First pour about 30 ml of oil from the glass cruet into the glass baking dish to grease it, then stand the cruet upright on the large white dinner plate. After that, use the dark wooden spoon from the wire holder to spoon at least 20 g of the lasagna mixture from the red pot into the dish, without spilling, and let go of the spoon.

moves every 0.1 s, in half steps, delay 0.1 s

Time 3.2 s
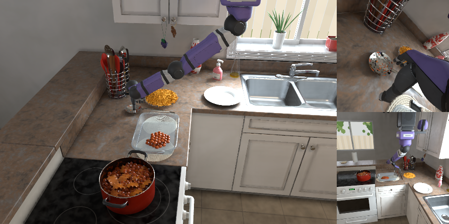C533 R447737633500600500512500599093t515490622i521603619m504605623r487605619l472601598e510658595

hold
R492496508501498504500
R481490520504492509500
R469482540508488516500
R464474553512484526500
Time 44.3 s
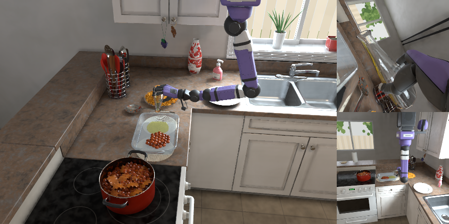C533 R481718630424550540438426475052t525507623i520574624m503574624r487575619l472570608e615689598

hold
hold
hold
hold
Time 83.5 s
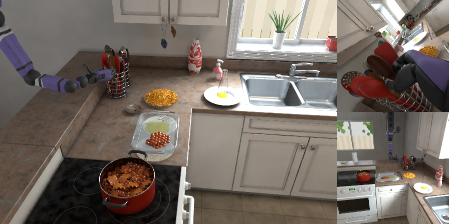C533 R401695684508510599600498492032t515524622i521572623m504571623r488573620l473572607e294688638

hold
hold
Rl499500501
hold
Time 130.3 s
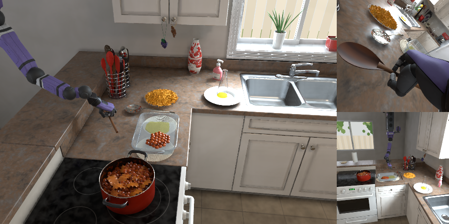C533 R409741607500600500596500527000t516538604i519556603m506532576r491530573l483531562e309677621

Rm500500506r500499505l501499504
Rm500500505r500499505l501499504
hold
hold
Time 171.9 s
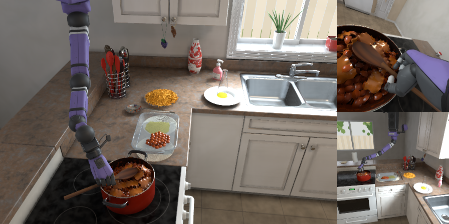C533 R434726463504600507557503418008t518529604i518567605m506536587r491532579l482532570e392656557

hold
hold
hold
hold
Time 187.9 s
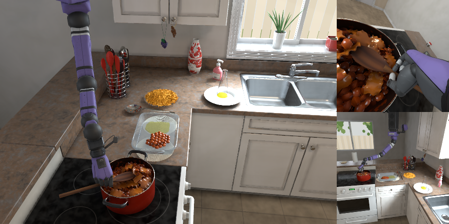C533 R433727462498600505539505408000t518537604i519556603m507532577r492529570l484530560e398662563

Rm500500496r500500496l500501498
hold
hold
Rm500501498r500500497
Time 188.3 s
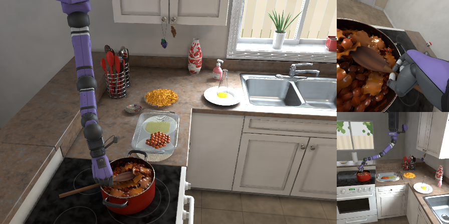C533 R433727462498600505539505408000t518537604i519556603m507532573r492528566l483531557e398662563

hold
hold
hold
hold
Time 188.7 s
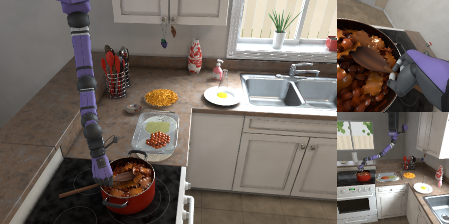C533 R433727462498600505539505408000t518537604i519556603m507533571r492528565l483531557e398662563

hold
hold
hold
hold
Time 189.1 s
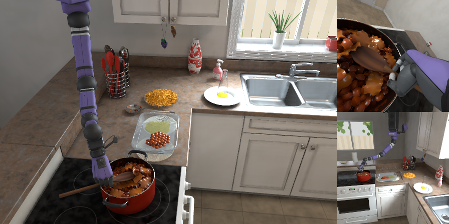C533 R433727462498600505539505408000t518537604i519556603m507533571r492528565l483531557e398662563

hold
hold
hold
hold
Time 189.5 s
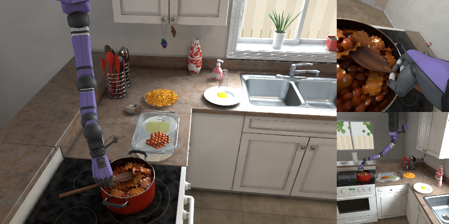C533 R433727462498600505539505408000t518537604i519556603m507533571r492528565l483531557e398662563

hold
hold
hold
hold
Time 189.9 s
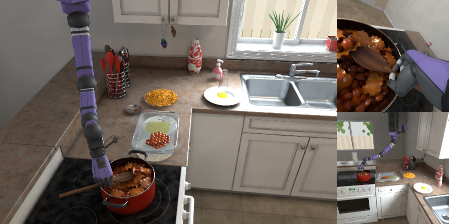C533 R433727462498600505539505408000t518537604i519556603m507533571r492528565l483531557e398662563

hold
hold
Rt503519486i504483487m500500499
hold
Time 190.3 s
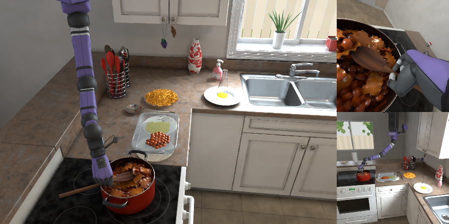C533 R433727462498600505539505408000t518537604i519556603m507533571r492528565l483531557e398662563

hold
hold
hold
hold
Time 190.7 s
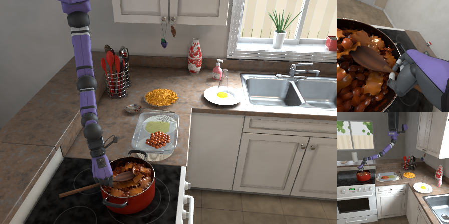C533 R433727462498600505539505408000t518538604i519556603m507533570r492528565l483531557e398662563

hold
hold
hold
hold
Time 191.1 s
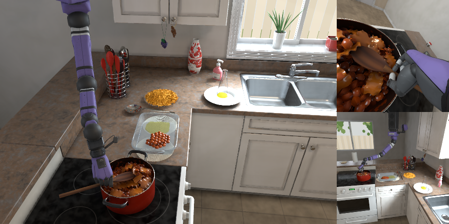C533 R433727462498600505539505408000t518538604i519556603m507533570r492528565l483531557e398662563

hold
hold
hold
hold
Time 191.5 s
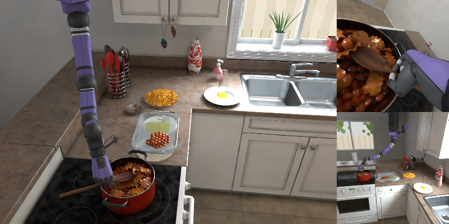C533 R433727462498600505539505408000t518538604i519556603m507533570r492528565l483531557e398662563

hold
hold
hold
hold
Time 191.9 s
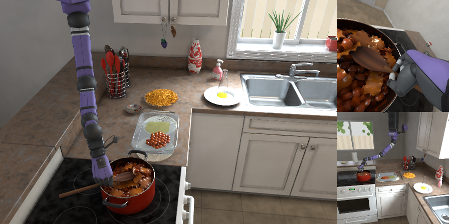C533 R433727462498600505539505408000t518538604i519556603m507533570r492528565l483531557e398662563

hold
hold
hold
hold
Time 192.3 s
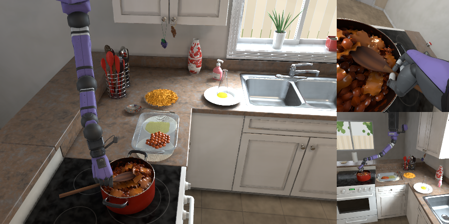C533 R433727462498600505539505408000t518538604i519556603m507533570r492528565l483531557e398662563

hold
hold
hold
hold
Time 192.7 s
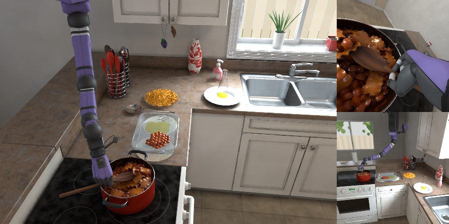C533 R433727462498600505539505408000t518538604i519556603m507533570r492528565l483531557e398662563

hold
hold
hold
hold
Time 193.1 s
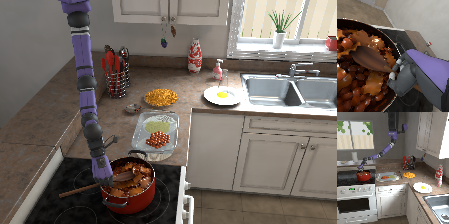C533 R433727462498600505539505408000t518538604i519556603m507533570r492528565l483531557e398662563

hold
hold
hold
hold
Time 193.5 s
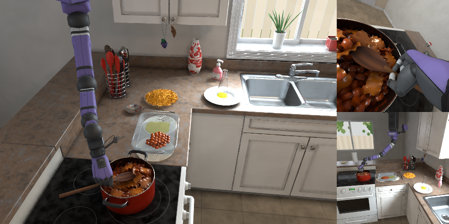C533 R433727462498600505539505408000t518538604i519556603m507533570r492528565l483531557e398662563

Rt503519485i504483488
hold
hold
hold
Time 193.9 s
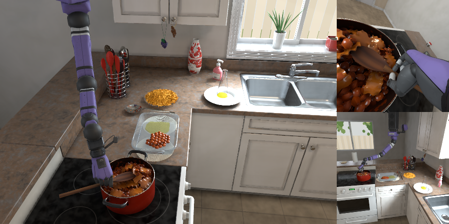C533 R433727462498600505539505408000t518538604i519556603m507533570r492528565l483531557e398662563

hold
hold
hold
hold
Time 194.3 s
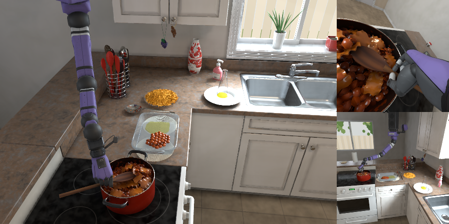C533 R433727462498600505539505408000t518538604i519556603m507533570r492528565l483531557e398662563

hold
hold
hold
hold
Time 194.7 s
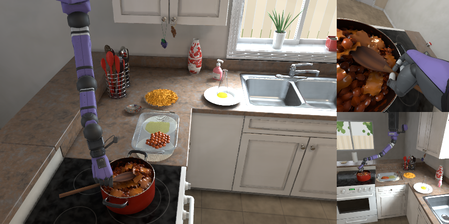C533 R433727462498600505539505408000t518538604i519556603m507533570r492528565l483531557e398662563

hold
hold
hold
hold
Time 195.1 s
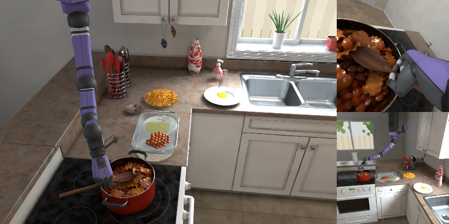C533 R433727462498600505539505408000t518538604i519556603m507533570r492528565l483531557e398662563

hold
hold
hold
hold
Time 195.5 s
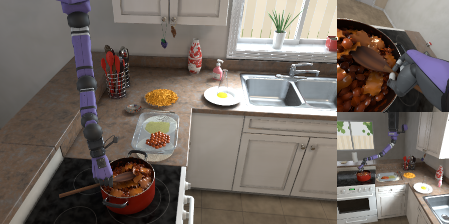C533 R433727462498600505539505408000t518538604i519556603m507533570r492528565l483531557e398662563

hold
hold
Rm499500507r499501510l501500506
Rr499502510
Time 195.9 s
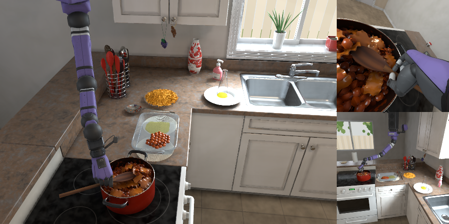C533 R433727462498600505539505408000t518538604i519556603m507533570r492528565l483531557e398662563

Rm499500507r499501509l501500506
Rm500499506r500500506l501500505
Rm500499505r500500505l501500504
Rm500499505r500500505l501500504
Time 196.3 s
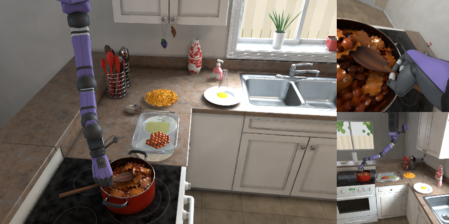C533 R433727462498600505539505408000t518538604i519556603m506532578r491529576l484531564e398662563

Rm500500505r500500505l501499504
hold
hold
hold
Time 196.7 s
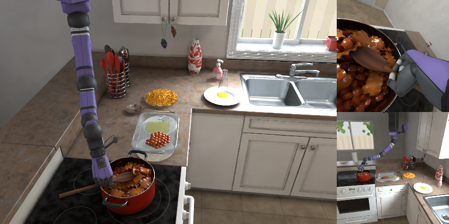C533 R433727462498600505539505408000t518538604i519556603m506531585r491529582l485530569e398662563

R493492496
R483484494
R476474490
R478474490499498504500
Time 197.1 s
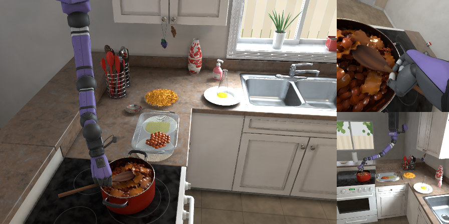C533 R431726462497600505539505408000t518538604i519556604m506531585r491529583l485530569e397662563

R480470489496494509500
R484470488494490515500
R488470491495486521500
R492470492494484525500
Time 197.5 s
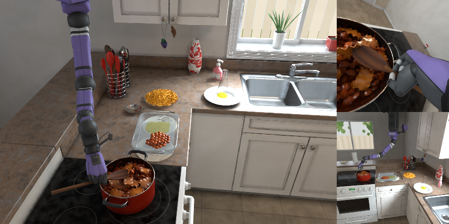C533 R427720459492600502542505409000t518538604i519556604m506531585r491529583l485530569e396662563

R492470492492484525500
R490472491492484525500
R488470491492484525500
R492470490492484525500
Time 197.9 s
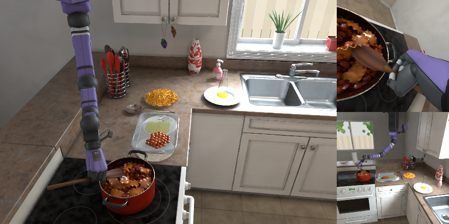C533 R424714457475597495551508414000t518538604i519556604m506531585r491529583l485530569e400661563

R490472491492486525500
R490472491491486527500
R490470491491486527500
R490472491492486525500
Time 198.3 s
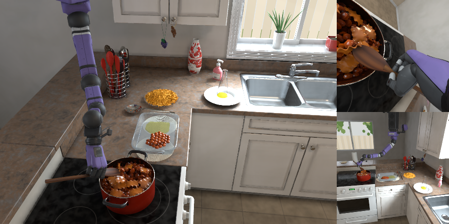C533 R422708455460591486558513419000t518538604i519556604m506531585r491529583l485530569e404660563

R492476492493488519500
R493484496496490516500
hold
hold
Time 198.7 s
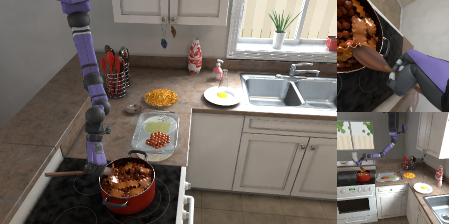C533 R419703454450583478562517424000t518538604i519556604m506531585r491529583l485530569e406659563

R500500500
hold
hold
hold
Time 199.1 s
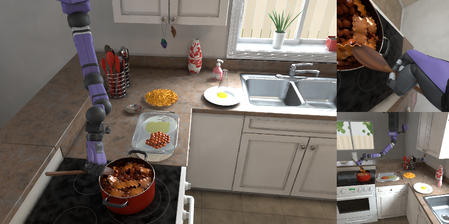C533 R419702453449583477563518424000t518538604i519556604m506531585r491529583l485530569e407659563

hold
hold
hold
hold
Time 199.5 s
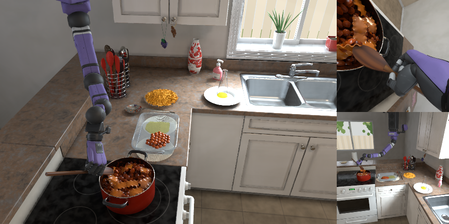C533 R419703454449583477563518424000t518538604i519556604m506531585r491529583l485530569e407659563

hold
hold
hold
hold
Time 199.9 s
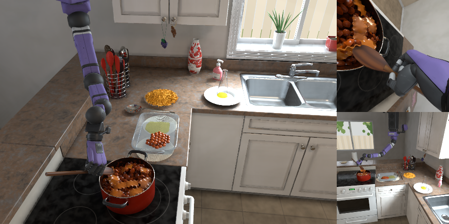C533 R419703454449583477563518424000t518538604i519556604m506531585r491529583l485530569e407659563

hold
hold
hold
hold
